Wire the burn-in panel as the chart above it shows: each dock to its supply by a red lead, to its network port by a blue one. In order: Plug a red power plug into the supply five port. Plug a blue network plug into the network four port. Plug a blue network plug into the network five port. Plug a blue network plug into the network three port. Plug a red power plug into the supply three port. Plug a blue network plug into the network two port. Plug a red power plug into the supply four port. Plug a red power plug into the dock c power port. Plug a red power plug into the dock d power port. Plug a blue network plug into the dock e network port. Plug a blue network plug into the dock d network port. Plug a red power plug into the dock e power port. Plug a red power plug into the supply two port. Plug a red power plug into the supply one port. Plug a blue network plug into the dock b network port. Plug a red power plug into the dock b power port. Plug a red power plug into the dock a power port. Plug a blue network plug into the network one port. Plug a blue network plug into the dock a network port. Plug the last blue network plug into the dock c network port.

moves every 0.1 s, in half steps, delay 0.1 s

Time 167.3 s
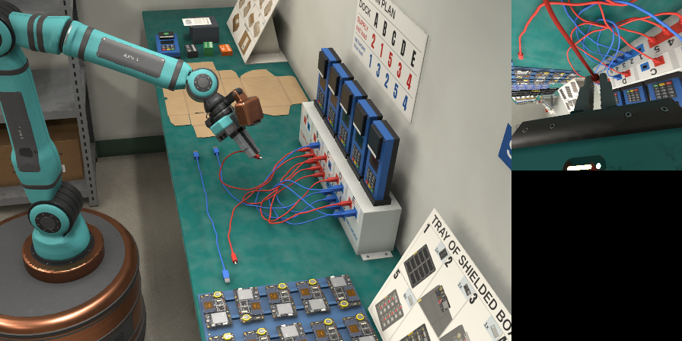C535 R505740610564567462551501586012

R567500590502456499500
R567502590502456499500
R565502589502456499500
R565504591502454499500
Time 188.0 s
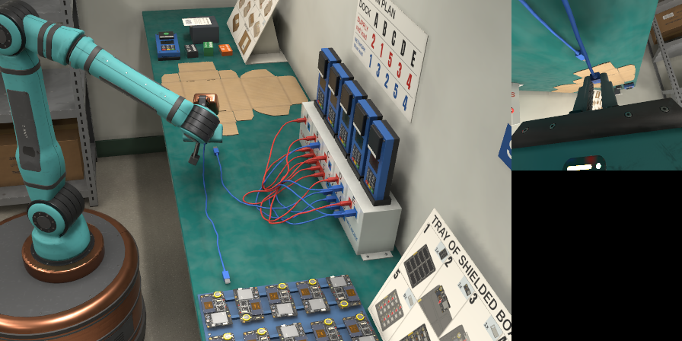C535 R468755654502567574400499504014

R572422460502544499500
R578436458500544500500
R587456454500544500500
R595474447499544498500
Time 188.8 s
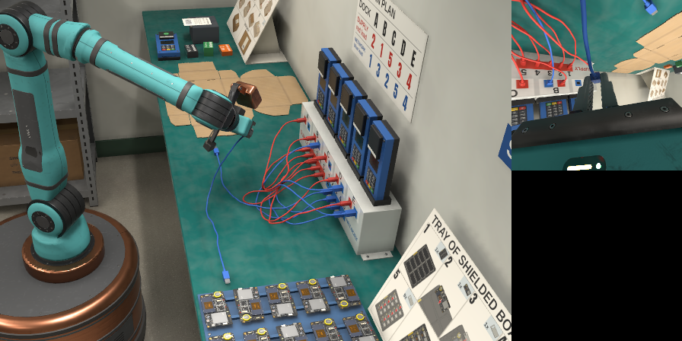C535 R500739636541566563416499555014

R604500443499544498500
R603500442499544498500
R603510442499544498500
R601522443499544498500
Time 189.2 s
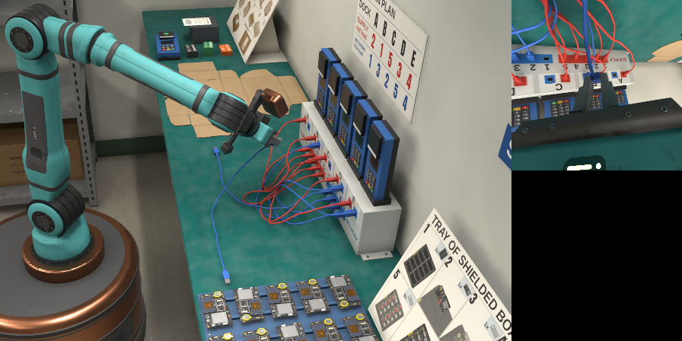C535 R520740626556566550434499576014

R596544446499544498500
R590562451497542499500
R576574462497538499500
R560578475499534498500
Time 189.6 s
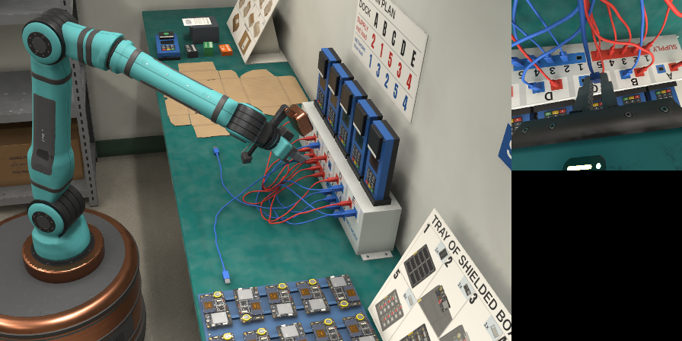C535 R538748616567567533457499590014

R540574488499528498500
R526566500499524498500
R517556503497520499500
R512546504497516499500
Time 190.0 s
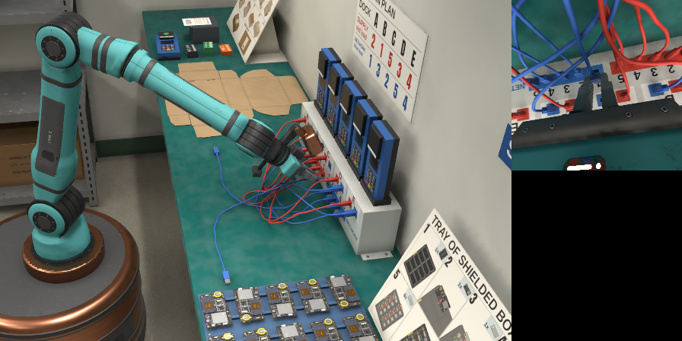C535 R545761613572566521473499596014

R507528503
hold
hold
R498498501
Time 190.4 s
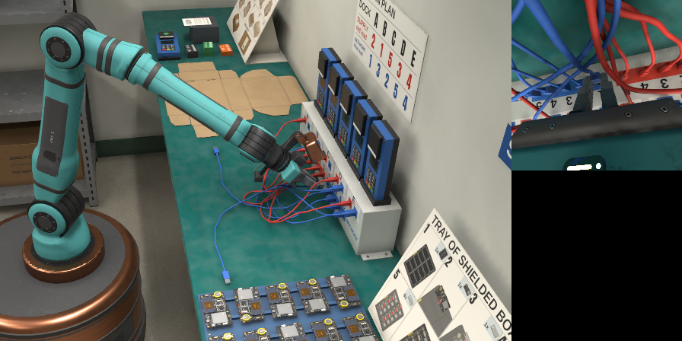C535 R547766613573566516478500598014

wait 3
R504496502
R509496503
R516496506
R519496507
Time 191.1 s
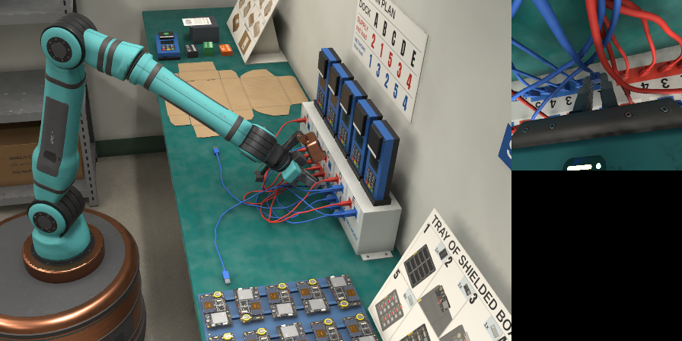C535 R548766614573566516478500598014

R520496506
R520496506
R520498506
R522498507
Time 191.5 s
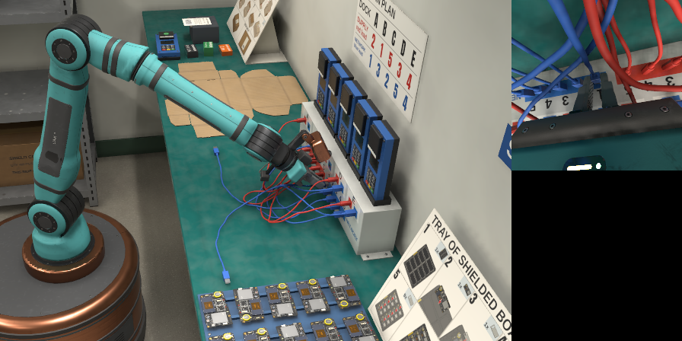C535 R551766614573567516478500598014

R518498505
R513498506501502497500
hold
hold
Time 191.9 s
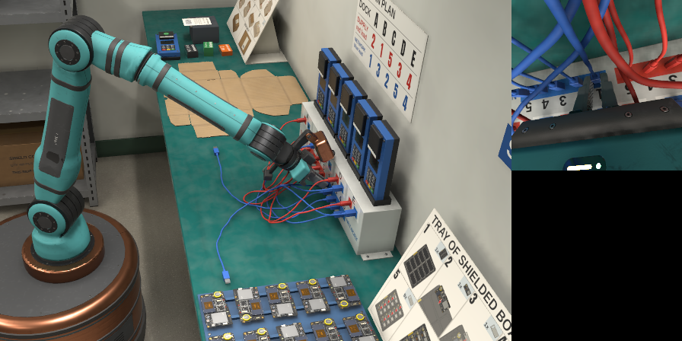C535 R553766615572567516478500598014

hold
R505498504
R501498502
R498498501
R496498501
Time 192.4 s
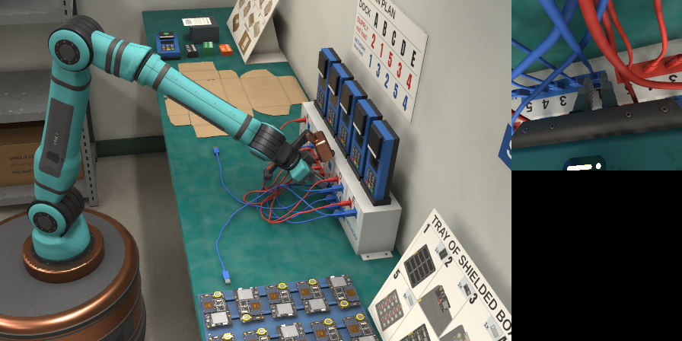C535 R553766615573567516479500598014

hold
hold
R497498502500500500510
R497498502500500500507
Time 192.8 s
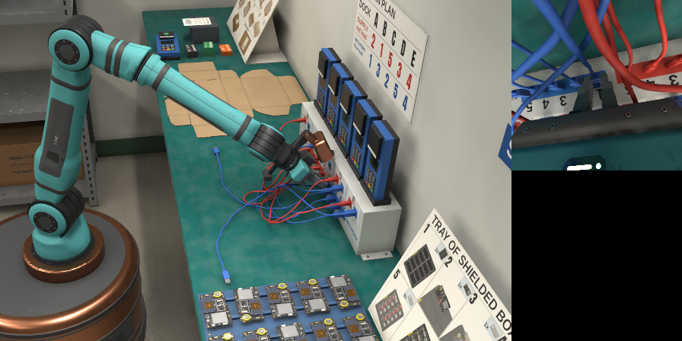C535 R553766615573566516479500598014

hold
hold
R496494501
R490480499
R482464495500502500506
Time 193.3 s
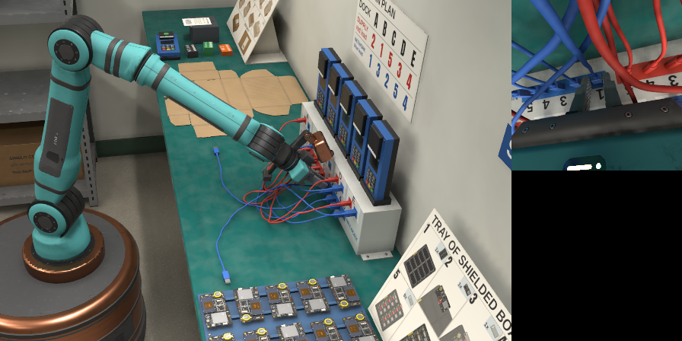C535 R553766615573566516479500598021

R469440482500510500500
R461422466500522500500
R454410451500534500500
R453410443500540500500
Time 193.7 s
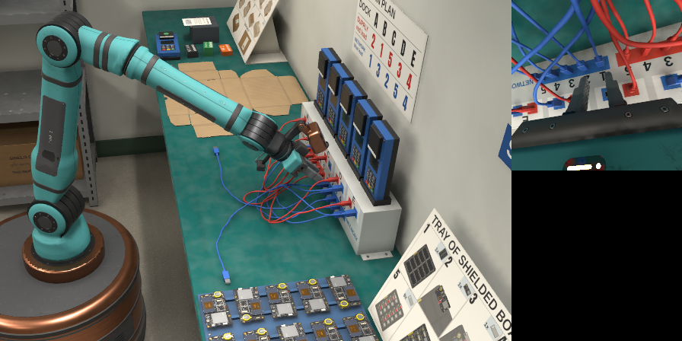C535 R547756611574566510487500599027

R450422435498544501500
R446436428498546501500
R438458421498546501500
R433478413499546498500
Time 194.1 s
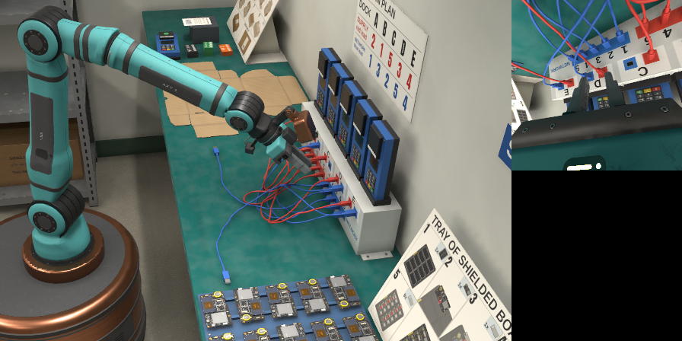C535 R538742598574567489515499599027

R428492409499544498500
R425504404498544501500
R423508402498546501500
R423510402498546501500
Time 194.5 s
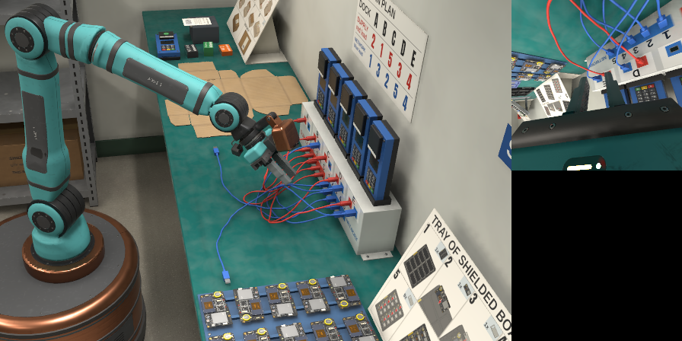C535 R525741582568566470541499591027

R423510402498546501500
R422508403498546501500
R422508403498546501500
R422510403498546501500
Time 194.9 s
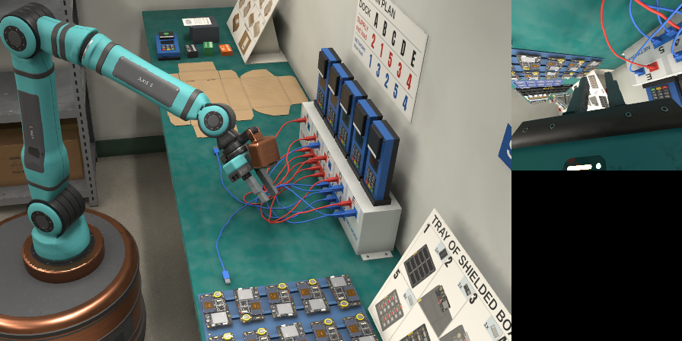C535 R512743564557566452565499576027

R423514405498544501500
R425520408499544503500
R431534416499544503500
R439550425498542501500
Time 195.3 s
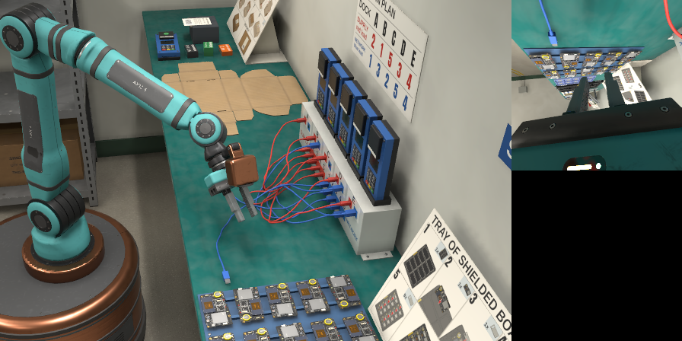C535 R498746546542567438583499555027

R447568437498540501500
R454576449500536500500
R465568461501528502500
R475552473499520503500
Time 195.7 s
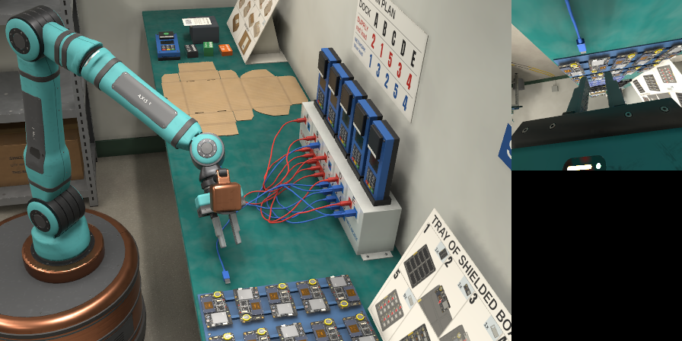C535 R489758535526567430594499534027

R484528487498512501500
R492512496
hold
hold
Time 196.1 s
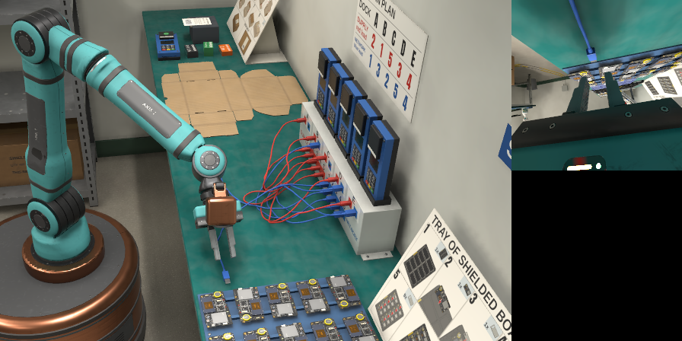C535 R487764532521566428596500527027

hold
R499508498500502500500
R500522493500506500500
R501540490500508500500
R501548490500508500500
